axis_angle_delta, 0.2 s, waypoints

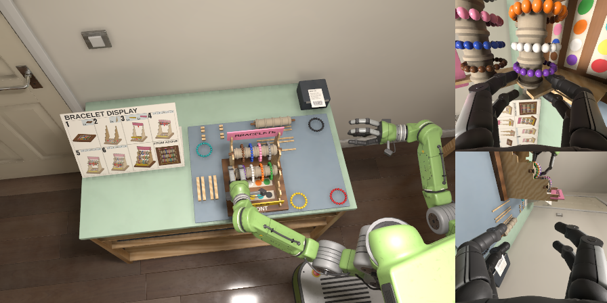R 546 78 226, 24 94 -24, -2 25 97, 78, tips 19 -47 146, 18 47 147, -18 47 147, -18 -47 147. L 451 526 157, 82 3 -58, -58 0 -82, 43, tips 19 30 147, 18 -30 146, -18 -29 146, -18 29 147. Base. Camera -45 622 1474, 41 -6 -91, -12 -99 1

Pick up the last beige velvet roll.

right position: 0.0 0.0 0.0; rotation: 0.56 0.01 -0.83 0.2; thumb: 0.0 0.0 0.0; index: 0.0 0.0 0.0; middle: 0.0 0.0 0.0; ring: 0.0 0.0 0.0
left position: -2.1 0.0 1.4; rotation: 0.70 0.66 0.27 0.4; gripper: 4.3; thumb: 0.0 0.0 0.0; index: 0.0 0.0 0.0; middle: 0.0 0.0 0.0; ring: 0.0 0.0 0.0
base: 0.0 0.0 0.0
